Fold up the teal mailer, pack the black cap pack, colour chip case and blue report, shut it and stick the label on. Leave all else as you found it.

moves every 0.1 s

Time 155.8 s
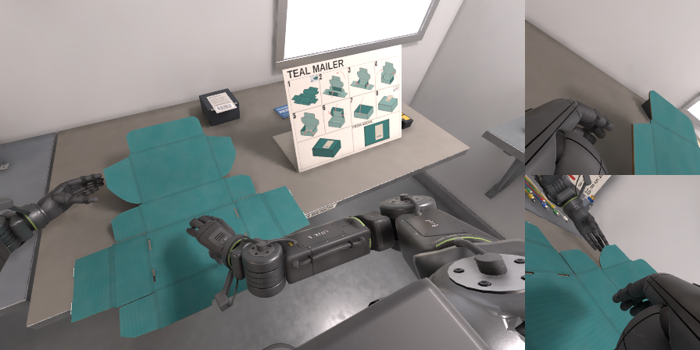C549 R464633313468591527431458559080t513489603i518589604m503590605r489591603l476588586e567605311 L390626349592516535537484408079t513506604i518415605m503415605r489415603l477416588e390596248

hold
hold
hold
hold
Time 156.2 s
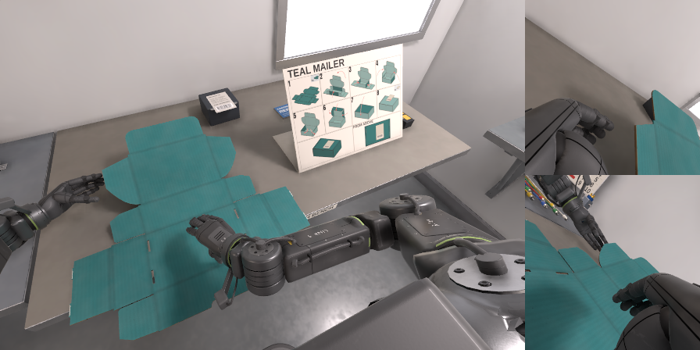C549 R464633313468591527431458559080t513489603i518589604m503590605r489591603l476588586e567605310 L390627349592516535537484409079t513506604i518415605m503415605r489415603l477416588e391596248

hold
hold
hold
hold
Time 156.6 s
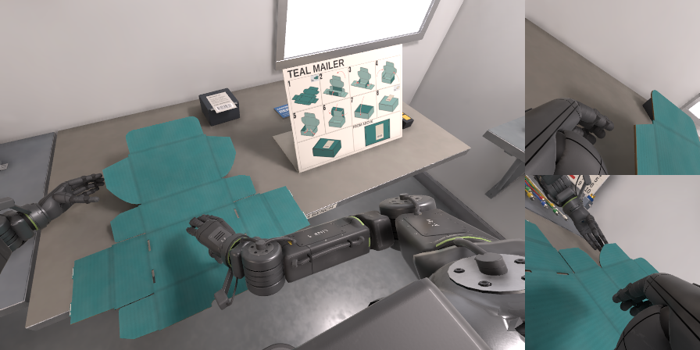C549 R464633313468591527431458559080t513489603i518589604m503590605r489591603l476588586e567605310 L390627349592516535537484409079t513506604i518415605m503415605r489415603l477416588e391596248

R494504498 L497499499
R489509496 L494499500
R489511497501501500500 L494499500
R494509498
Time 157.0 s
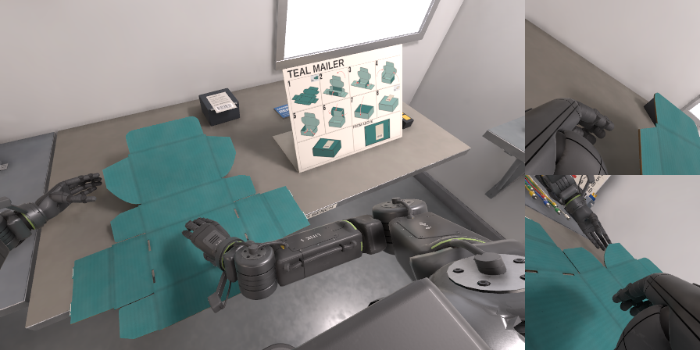C549 R461636313468591528431458559080t513489603i518589604m503590605r489591603l476588586e565607309 L388627349592516535537484409079t513506604i518415605m503415605r489415603l477416588e391595250

R498507499
R501507499
R501508499
R501508499 L503499500
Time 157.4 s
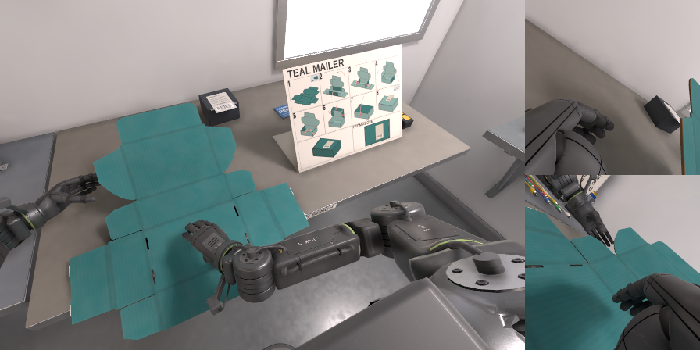C549 R461638313469591528431458559080t513489603i518589604m503590605r489591603l476588586e564609309 L388627349592516535537484409079t513506604i518415605m503415605r489415603l477416588e391595250

L512500506
L522500512
L530500517
L533500518
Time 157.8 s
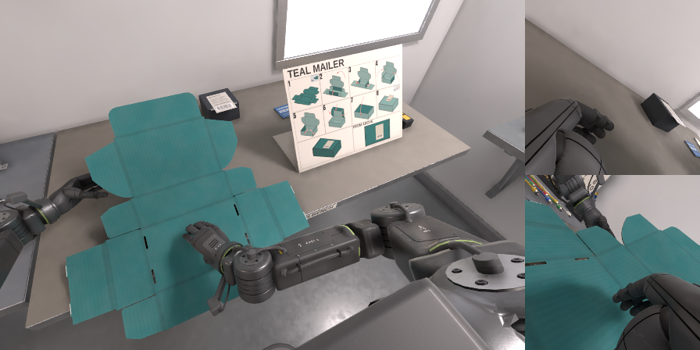C549 R461640312469591528431458559080t512490603i518589604m503590605r489591603l476588586e564609308 L395627354592516535537484409079t513506604i518415605m503415605r489415603l477416588e393596251

L533500519
L532500519
L532500519
R500501500499500500500 L531500518
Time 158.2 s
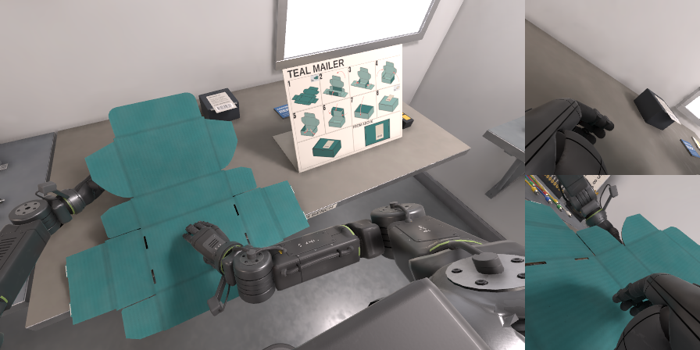C549 R461640312469591528431458559080t512490603i518589604m503590605r489591603l476588586e564609308 L407627360593516535537484408079t513506604i518415605m503415605r489415603l477416588e397598255

R499503501495500495500t501499500 L522500512
R498504502490500489500 L512499506
R497505503487500485500
R496505503486500483500e477488519 L501498498501501501500
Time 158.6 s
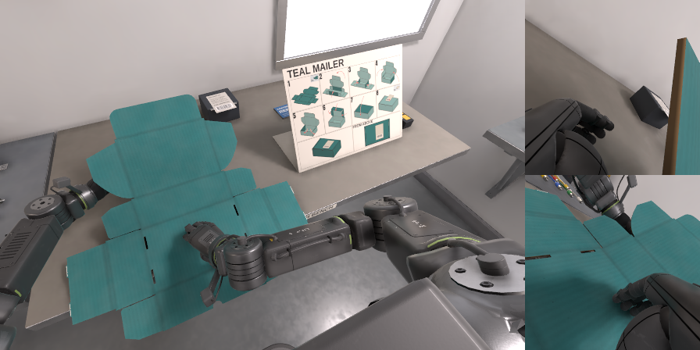C549 R460641313481597517427474563080t513490603i518589604m503590605r489591603l476588586e560608311 L411627363592516535537484408079t513506604i518415605m503415605r489415603l477416588e399599257

R496506502485500482500 L505489492502505505500e489494493
R497508502486499483500 L510480485503509510500e481490486
R498511501489499488500 L515474479504513513500e476487481
R500514500494500493500 L517475475504514514500
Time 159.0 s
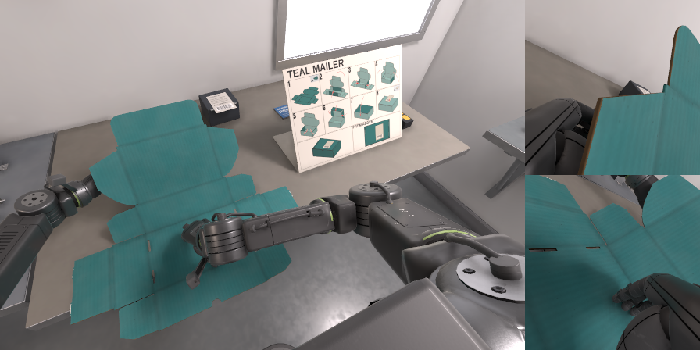C549 R459642314498600502424497565080t512489603i518589604m502590604r489591603l476588586e552603317 L414622358593525526529491405078t512505604i518415605m503415605r489415603l477416588e394596253

Rt501500500m502499501 L518477474504515514500t501501500
L518480474504515514500t501502500
R501513500 L518483474504516515500
L519485474505516515500t501503499
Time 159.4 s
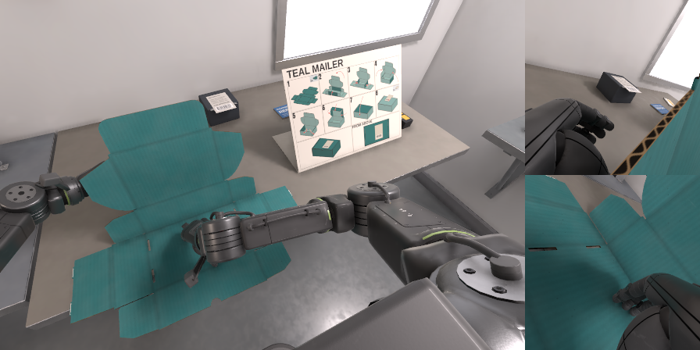C549 R459642314498600502425497566080t512488603i518589604m503590604r489591603l476588586e551603317 L420615349590541511512500401077t513504605i518415605m503415605r489415603l477416588e386592247

Rm502498503 L520487472505516514500t501504499
Rt502502501 L520489472506515514500t501505499
L519492471507515513500e489490486
Rt502503501m502499503 L519495471509514513500t501506498e490492485
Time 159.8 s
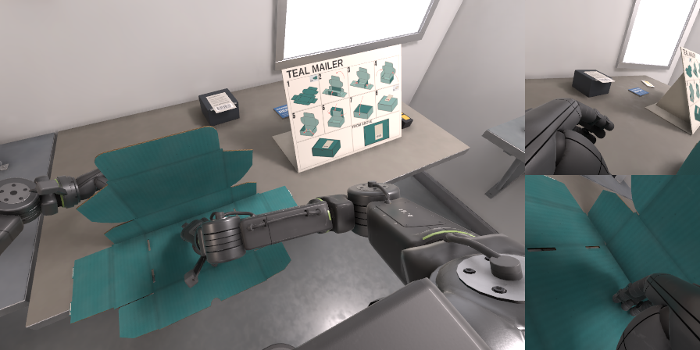C549 R459642315498600503425497566080t513488603i518589604m503590604r489591603l476588586e551603317 L427612338583556500494509401078t513505605i518415605m503415605r489415603l477416588e382588242

L519498471510514512500e492495485
Rt502503501m503499503 L517500474510513510500t500502499i500501500r500501499l499500500e494498487
Rt502504501m503499503 L505500492503506503500t500495501i500503500m500502500
L491499513496497496500t500497500m500503500l500502501
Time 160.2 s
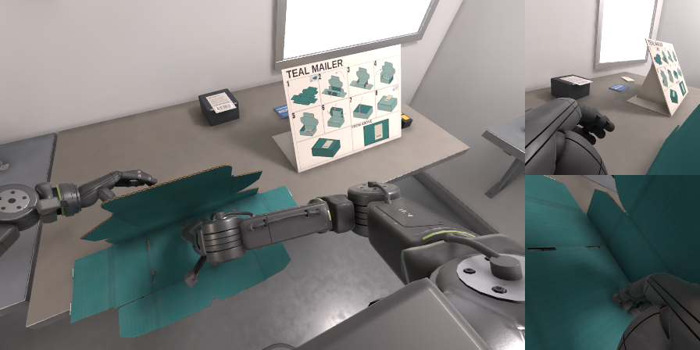C549 R459642315498600503425496566080t513488603i518589604m503590605r489591603l476588586e551603318 L431612331577564496481517403077t512505604i518416605m503415605r489416602l477417588e379587238

L481501528492490491500t500495501m500502500r500502500
R501514499t502504502m503498503 L478504533490488489500t500488501i500505501m500503500r500505500l500502501
L477508534491487488500t501476500i499512502m500507501
L477511535492486487500t501474498i499514501m500508500r500505500l500503501
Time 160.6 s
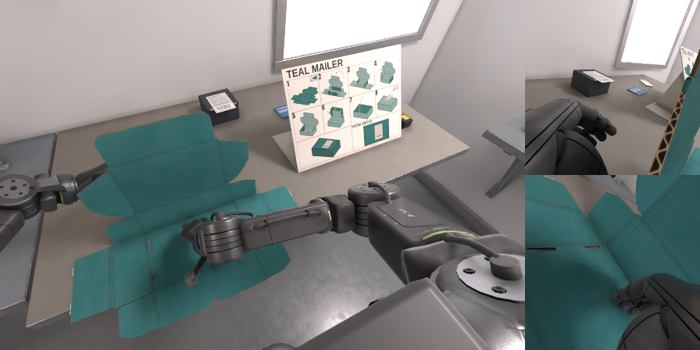C549 R459642315497600503425496566080t513489603i518589604m503590605r489591603l476588586e551603318 L424613343585553500496507400051t512486606i517425607m503421606r489420602l477419590e383588245

Rt502505502 L477515535494486487500t502472494i499516499m500510499
L477519535495486487500t502478493i500515498m500510499
L478523533496487488500t501493497i500506498m500506499r500502500l500501501
L480528530496488490500t499511502i501500499m500506500r500508501l500507502
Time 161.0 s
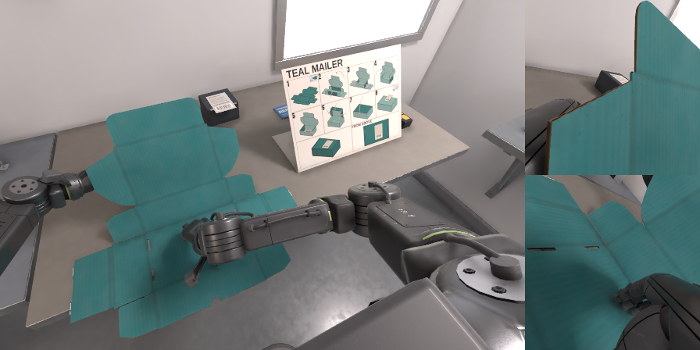C549 R459642315497600503425496566080t513489603i518589604m503590606r489591603l476588586e551604318 L416619355591540510511500401016t514464600i517440605m503431604r489423602l477422591e390592254

L482531528497489491500t498528505i501489500m500498501r500506500l500505501
R501512499t501504501 L481531524497490491500t499519504i501496501m500504501r500510500l500510501
R501504499 L474526505498493494500t499515501i500494500m500498500r500502500l500502500
R500494501497497497500 L465520484t500504500i500501500m500502500r500504500l500503500
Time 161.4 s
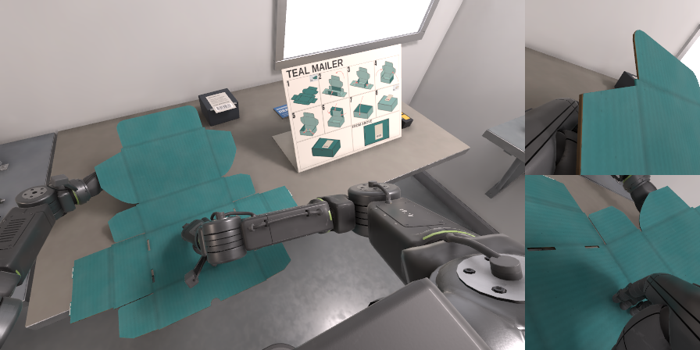C549 R459642314498600503425497566080t514491603i518589604m504590606r489591603l476588586e551603317 L409628360593531518520495402042t512487604i518433605m503432605r489432602l477430592e400593264

R498488506497492498500m502497501 L457514467r500501500
R497485510498486498500t500501500 L456510461t500497500i500503500m500503500r500503500l500502500
R498487514499481499500t499498499m498500498 L462505463496500503500t500495500m500501500r500503500l500503500
R499492516500479500500t499497499m498502498 L471501469492502506500t501485498i500507499m500503499r500504500l500504500e480488483
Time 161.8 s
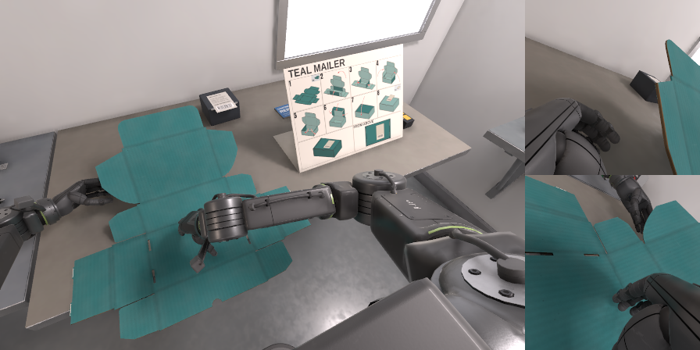C549 R459638317500600501416500555080t514492604i518589604m506588607r490591603l476588586e553599320 L397632349593532519521494402039t512486604i518435605m503434605r489434602l477432592e396594257

R499496519500479501500 L482496478487504510500t500499500i500501500m500501500l500503500e479482486
R498497519500480501500 L491492486484505512500t501491498i500506499m500504499r500503500l500502500
R498497519500480500500t500499500 L498489492482505513500t500504501i500500501m500501501
R498497518500480500500 L501488495481505514500t500499500i500501500r500502500l500502500
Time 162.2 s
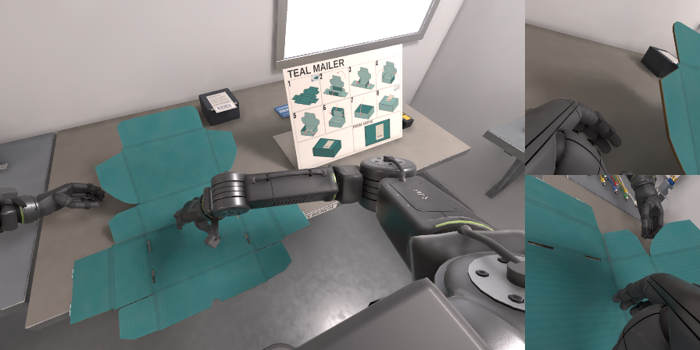C549 R458637324500600501404500529080t513490603i518589604m504590605r490591603l476588586e555592323 L391631343587548505518477404029t513479604i518439605m503437605r489438602l477436592e388588252

R498498518500480501500 L502487496481505514500t500492499i500504500m500502500
R498498518500481501500 L503487497481505514500t500502500i500501500m500501500r500502500l500502500
R499498512500486501500 L503487497481506514500t500497500i500503500m500502500r500501500
R500498506 L503488497483505513500t500506501i500499500m500502500
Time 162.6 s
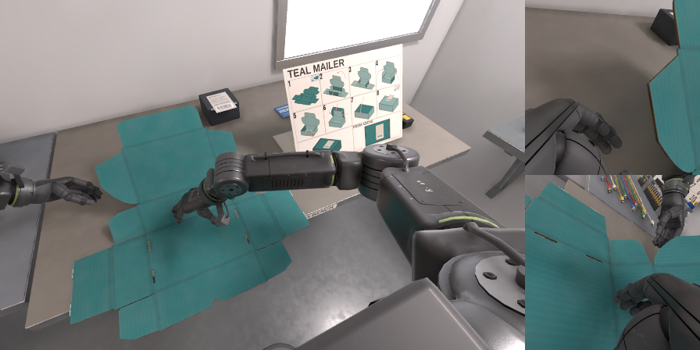C549 R457636329499600500400499510080t513490603i518589604m504590605r490591603l476588586e555587326 L391627341579560490518461410026t513478604i518441605m503438605r489440602l477438592e386579255

L502491498488504510500i500499500
L502495498
Lm500501500
hold
hold
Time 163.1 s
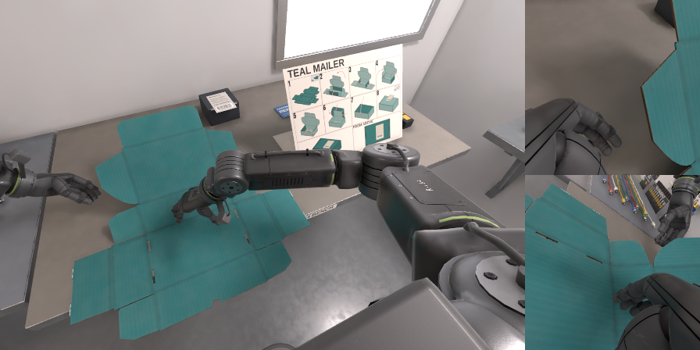C549 R457636330499600500400499508080t513490603i518589604m504590605r490591603l476588586e555587326 L391626341573565481519454413028t513481604i518440605m503440605r489440602l477438592e386575258

hold
hold
L502500499
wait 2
L502499498
hold
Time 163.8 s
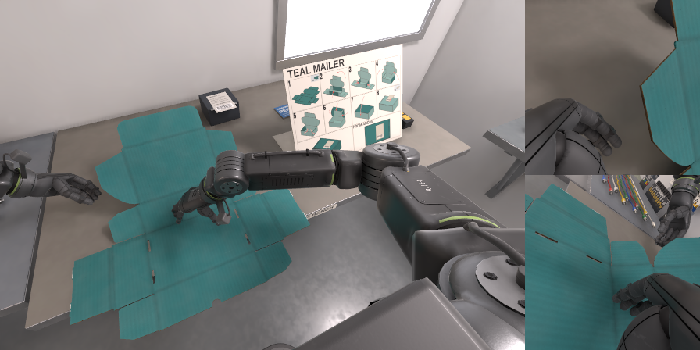C549 R457636330499600500400499508080t513490603i518589604m504590605r490591603l476588586e555587326 L392626341573565481518454413028t513481604i518440605m503440605r489440602l477438592e386576258

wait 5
L501499499
hold
hold
hold
B494501500
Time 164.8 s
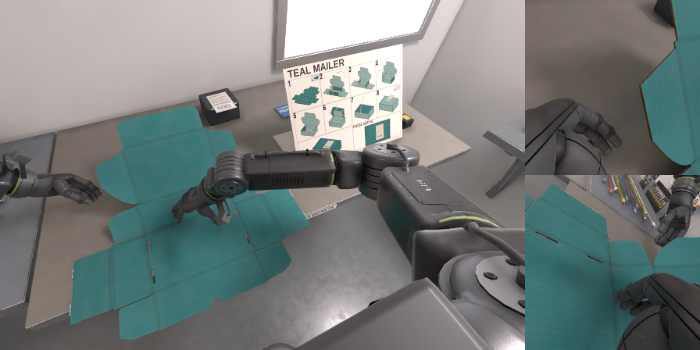C549 R457636330499600500400499508080t513490603i518589604m504590605r490591603l476588586e555587326 L392626341573565481518454413028t513481604i518440605m503440605r489440602l477438592e386576257

B481502500
B469503500
B467503500
B476502500
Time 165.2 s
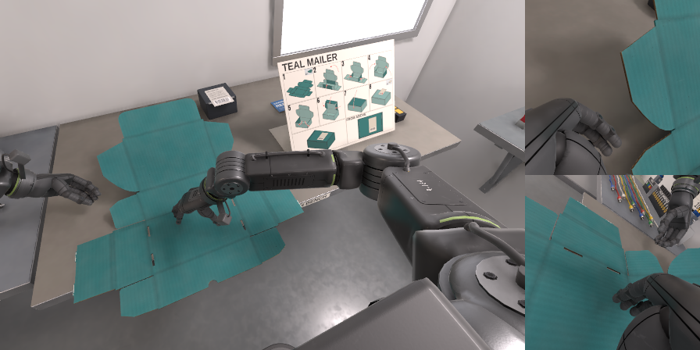C549 R457635330499600501400499508080t513490603i518589604m504590605r490591603l476588586e555587329 L391625341573565481519454413028t513481604i518440605m503440605r489440602l477438592e384576259

hold
hold
hold
hold
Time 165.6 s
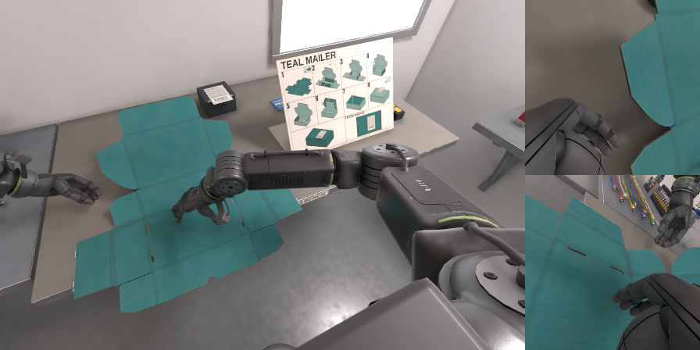C549 R457637330499600500400499508080t513490603i518589604m504590605r490591603l476588586e555587325 L392627341573565480518453414028t513481604i518440605m503440605r489440602l477438592e387576257

hold
hold
hold
hold
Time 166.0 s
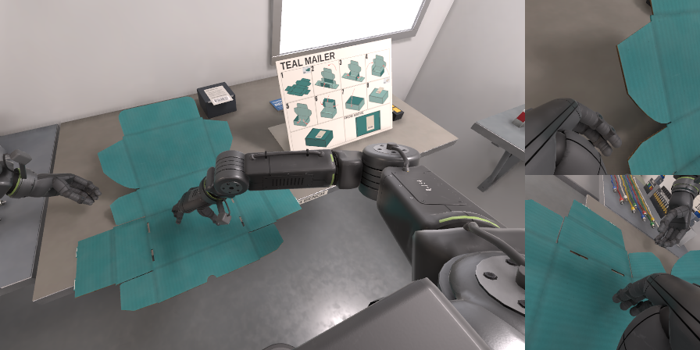C549 R457636330499600501400499508080t513490603i518589604m504590605r490591603l476588586e555587327 L392626341573565481518454413028t513481604i518440605m503440605r489440602l477438592e386576258

hold
hold
L501498498500500500500
hold
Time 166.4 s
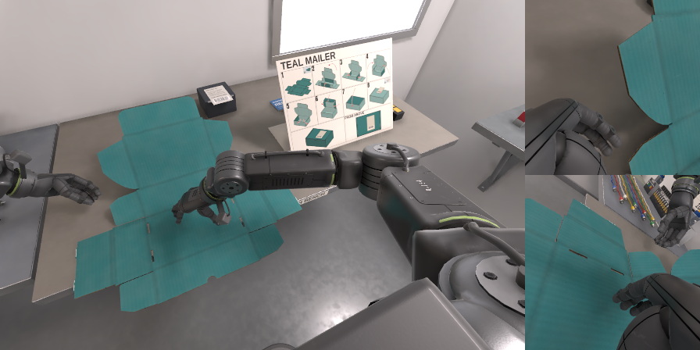C549 R457636330499600500400499508080t513490603i518589604m504590605r490591603l476588586e555587326 L392626341573565481518454413028t513481604i518440605m503440605r489440602l477438592e386576257

hold
hold
L502499499
hold
